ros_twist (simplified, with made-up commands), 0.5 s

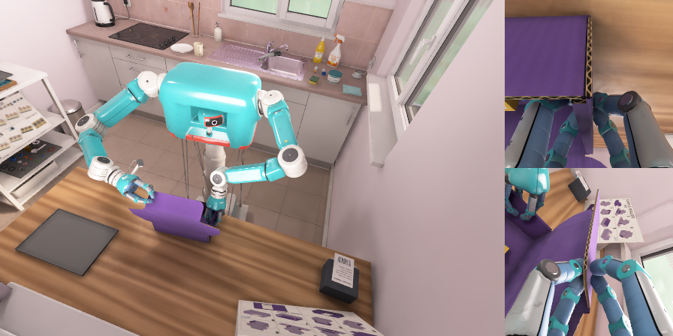R 515 -86 1095, 22 94 -26, 96 -16 22, 9, tips 0 -12 123, 11 0 122, 0 11 124, -11 0 123. L 449 121 910, 43 -4 -90, -59 74 -31, 10, tips 0 10 122, 13 0 122, 0 -13 122, -11 0 122. Base. Camera 991 290 1840, -69 -5 -72, -16 98 10

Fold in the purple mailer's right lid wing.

right_twist: {linear: {x: -0.028, y: -0.063, z: 0.001}, angular: {x: -0.02, y: -0.12, z: 0.05}}
right_gripper: {position: 0.030}
right_thumb: {thumb_x: 0.000, thumb_y: -0.017, thumb_z: -0.001}
right_index: {index_x: 0.016, index_y: 0.000, index_z: 0.002}
right_middle: {middle_x: 0.000, middle_y: 0.016, middle_z: -0.002}
right_ring: {ring_x: -0.016, ring_y: 0.000, ring_z: 0.000}
left_twist: {linear: {x: 0.000, y: 0.000, z: 0.000}, angular: {x: 0.00, y: 0.00, z: 0.00}}
left_gripper: {position: 0.000}
left_thumb: {thumb_x: 0.000, thumb_y: 0.000, thumb_z: 0.000}
left_index: {index_x: 0.000, index_y: 0.000, index_z: 0.000}
left_middle: {middle_x: 0.000, middle_y: 0.000, middle_z: 0.000}
left_ring: {ring_x: 0.000, ring_y: 0.000, ring_z: 0.000}
cmd_vel: {linear: {x: 0.000, y: 0.000}, angular: {z: 0.000}}
